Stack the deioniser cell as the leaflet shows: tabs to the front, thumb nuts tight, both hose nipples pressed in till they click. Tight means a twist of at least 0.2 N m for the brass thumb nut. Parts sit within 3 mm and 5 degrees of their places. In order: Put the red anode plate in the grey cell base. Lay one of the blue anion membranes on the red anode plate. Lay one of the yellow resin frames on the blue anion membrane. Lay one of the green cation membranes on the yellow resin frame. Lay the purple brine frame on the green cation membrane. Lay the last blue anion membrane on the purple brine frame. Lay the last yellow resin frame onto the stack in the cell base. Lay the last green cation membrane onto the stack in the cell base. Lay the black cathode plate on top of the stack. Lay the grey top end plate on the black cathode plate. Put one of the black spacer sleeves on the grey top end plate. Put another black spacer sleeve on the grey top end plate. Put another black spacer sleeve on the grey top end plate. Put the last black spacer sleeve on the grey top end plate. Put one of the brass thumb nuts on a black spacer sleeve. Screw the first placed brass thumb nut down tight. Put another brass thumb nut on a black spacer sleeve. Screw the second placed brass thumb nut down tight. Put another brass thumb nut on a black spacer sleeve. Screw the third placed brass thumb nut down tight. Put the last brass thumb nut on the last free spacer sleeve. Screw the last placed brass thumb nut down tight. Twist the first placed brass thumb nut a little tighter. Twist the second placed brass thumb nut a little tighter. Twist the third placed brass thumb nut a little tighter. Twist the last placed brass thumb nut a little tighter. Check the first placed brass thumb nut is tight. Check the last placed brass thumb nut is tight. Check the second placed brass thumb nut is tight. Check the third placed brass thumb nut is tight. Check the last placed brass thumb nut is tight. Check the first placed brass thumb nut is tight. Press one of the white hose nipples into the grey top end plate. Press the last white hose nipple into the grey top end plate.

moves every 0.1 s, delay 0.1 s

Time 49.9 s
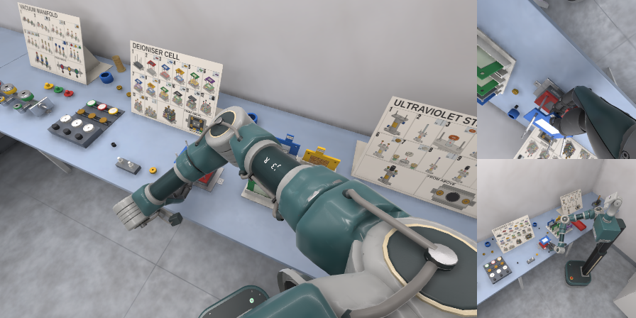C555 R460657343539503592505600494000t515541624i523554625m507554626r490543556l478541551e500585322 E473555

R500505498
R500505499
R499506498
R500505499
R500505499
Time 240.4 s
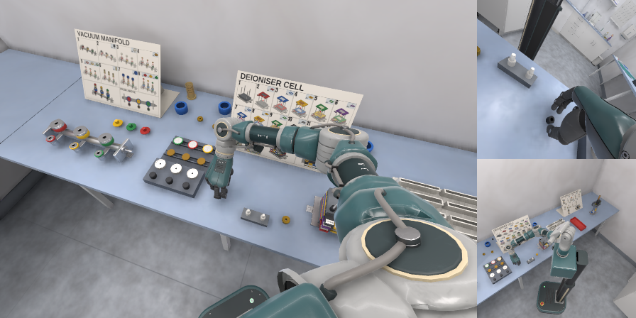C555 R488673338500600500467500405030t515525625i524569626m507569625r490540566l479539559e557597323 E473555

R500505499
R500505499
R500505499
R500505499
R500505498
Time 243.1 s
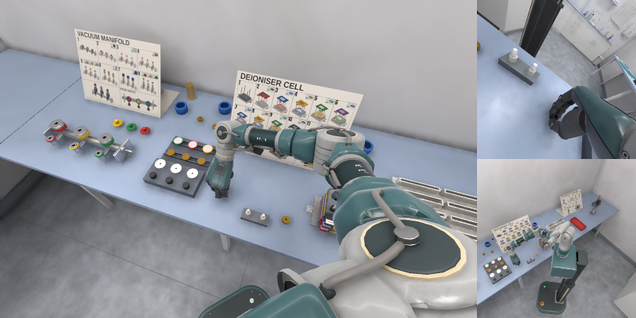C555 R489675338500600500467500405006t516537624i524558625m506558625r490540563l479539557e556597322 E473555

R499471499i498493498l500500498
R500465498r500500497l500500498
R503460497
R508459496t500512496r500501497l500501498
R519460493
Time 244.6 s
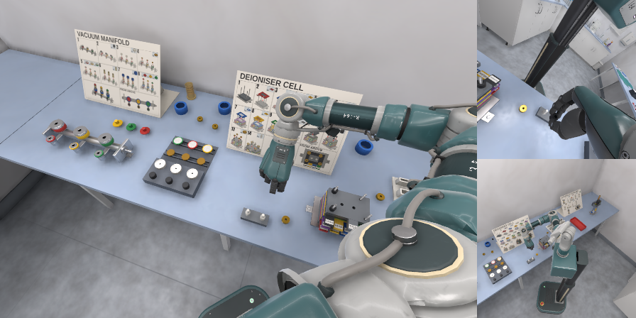C555 R534637323500600501467501406007t516537624i524558626m506558625r490543556l478542551e604564303 E473555

R553488481t499511497
R553490481500499500500
R553492481
R554493480
R554494480
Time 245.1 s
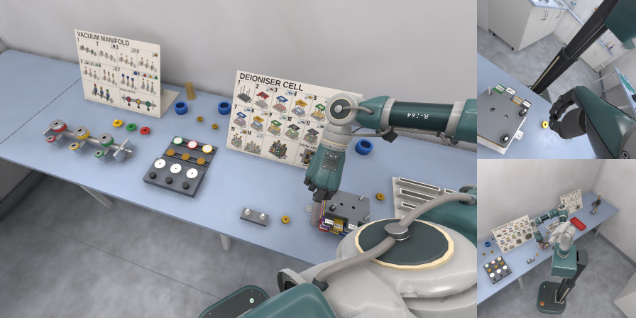C555 R560632314500600501468501405007t515536624i523557625m506558625r490543556l478542551e614543286 E473555

R553495480e506469469
R551496482
R545499484
R537503486
R524509490
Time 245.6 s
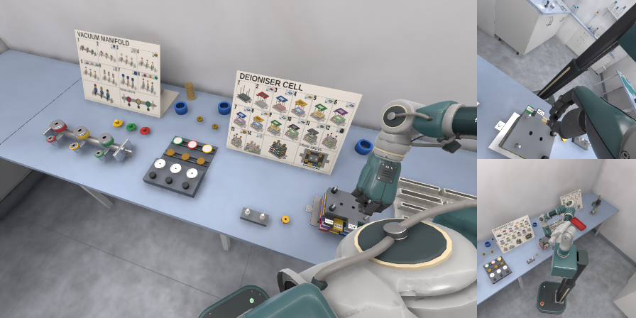C555 R585630306499600501468501405007t515536624i523557625m506558625r490543556l478542551e615530274 E473555

R514512495
R505513498
R501512499
R499509500
R499507500
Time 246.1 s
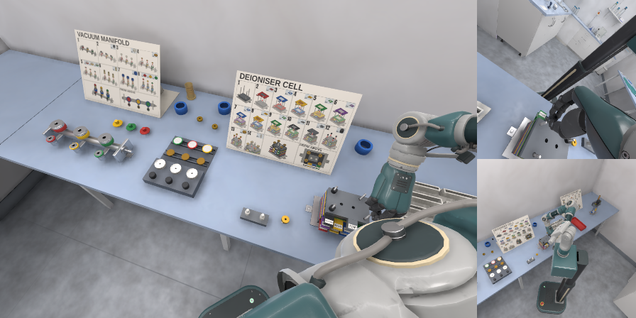C555 R591636304500600501468501405007t515536624i523557625m506558625r490543556l478542551e615531275 E473555

R499506499
R499505499
R499503499
hold
R499500499
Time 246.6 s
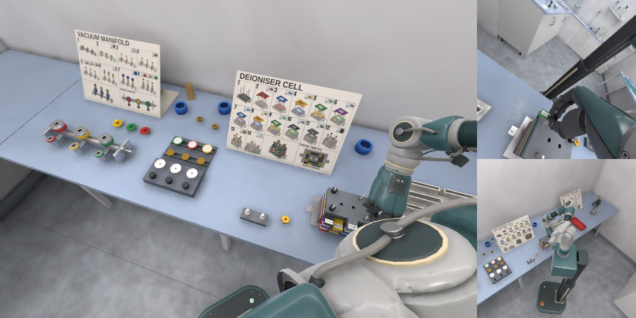C555 R591639304500600501468501405007t515536624i523557625m506558625r490543556l478542551e615532276 E473555

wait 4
Rt501512496
hold
hold
hold
R500501501
R500502503
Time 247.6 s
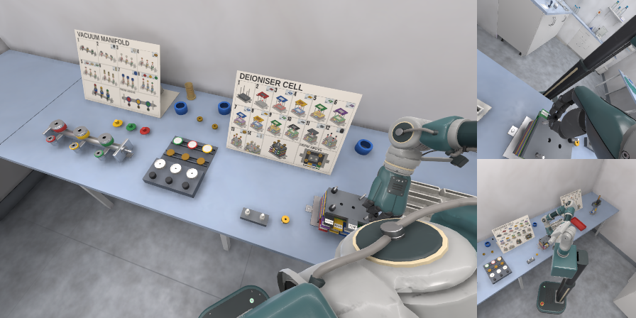C555 R591639304500600501468501405007t515536624i523557625m506558625r490543556l478542551e615532277 E473555

R500504503
R500504501
R499505500
R499505499
R499505499
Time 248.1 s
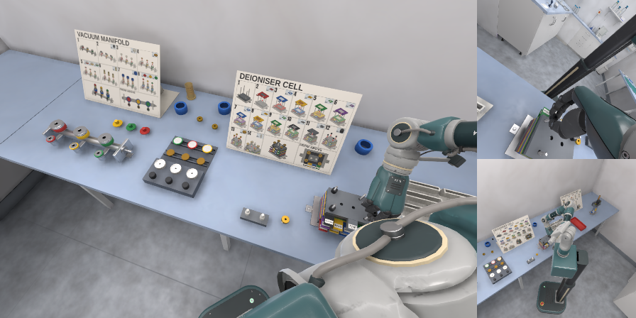C555 R591641305500600501468501405007t515536624i523557625m506558625r490543556l478542551e615534278 E473555

R500505499
R499505500
R499505500
R499505499
R499506499
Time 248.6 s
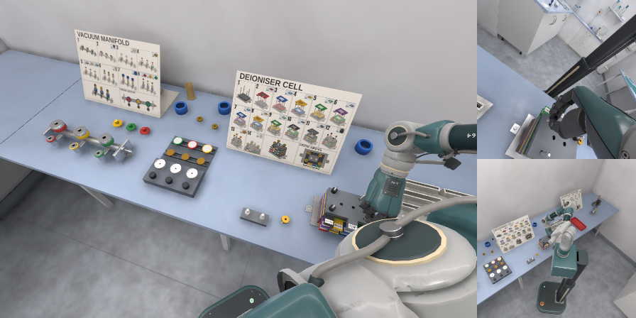C555 R591644305500600501468501405007t515536624i523557625m506558625r490543556l478542551e615535279 E473555

R499506499
R499505499
R499505499
R499505499
R499505499
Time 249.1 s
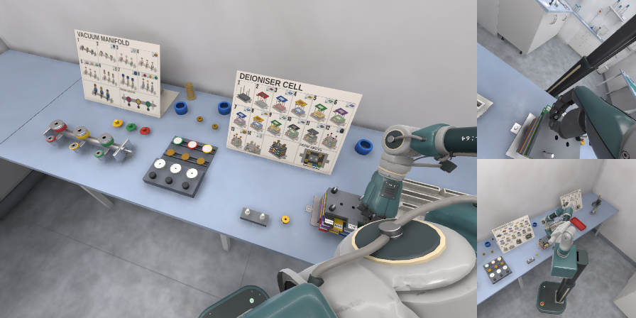C555 R591647305500600501468501405007t515536624i523557625m506558625r490543556l478542551e615537281 E473555

R499505499
R499505499
R499505499
R499505499
R499505499
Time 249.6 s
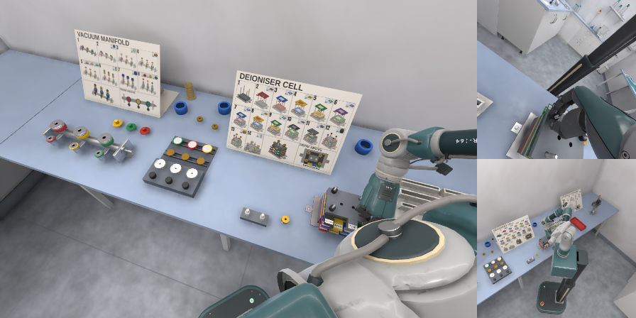C555 R591650305500600501468501405007t515536624i523557625m506558625r490543556l478542551e614539282 E473555

hold
R499499499
hold
hold
R499500499
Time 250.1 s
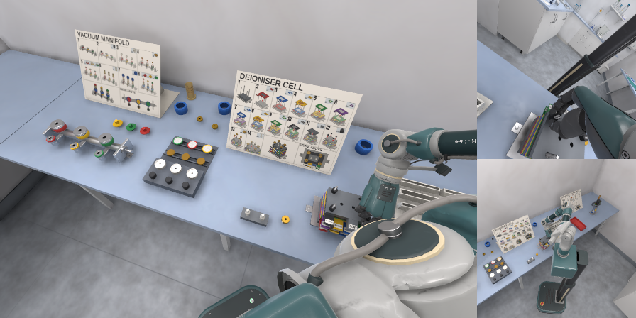C555 R591650305500600501468501405007t515536624i523557625m506558625r490543556l478542551e614539282 E473555

hold
hold
R499500500500501500500t500506498i500497499m500497498
R499500500500502500500t500501500i500500501m500499500
R499500499500502500500t500499500i500501500m500501500
R499500499500502500500t500498500i500502500m500502500
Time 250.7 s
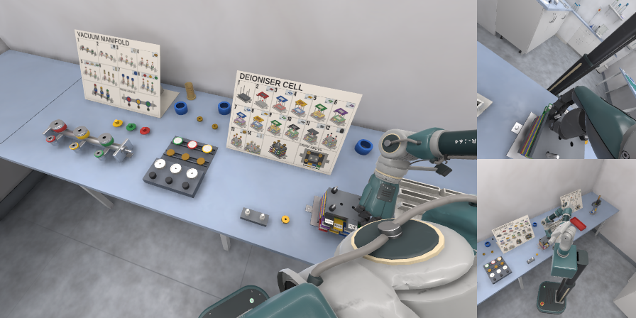C555 R591650305500600500466500406008t515535625i524557626m506558625r490543556l478542551e614539282 E473555

R499499499500500500500t500498500i500503500m500503500
R500496499500498500500t500498500i500504500m500503500
R499490499t500493500i500508500m500507500r500500503l501498502
R499484499500498500500t500494500m500505500r500499504l500499502
R499479499t500496500i500504500r500498507l500499504
